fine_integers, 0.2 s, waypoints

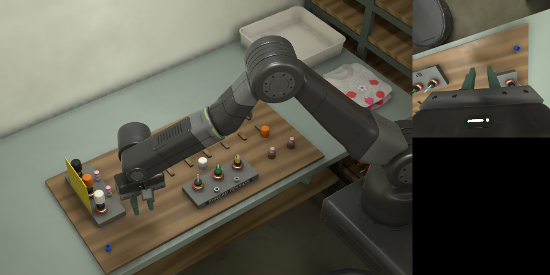R 386 521 875, 0 -1 -100, 19 98 -1, 27. Base. Camera -524 936 2091, 59 -39 -70, -55 -83 0
38613,52076,87498,-3054,-31231,133,2683,0,0,0

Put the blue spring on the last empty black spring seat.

38305,57193,87064,-1714,-31381,30,2683,0,-21,1
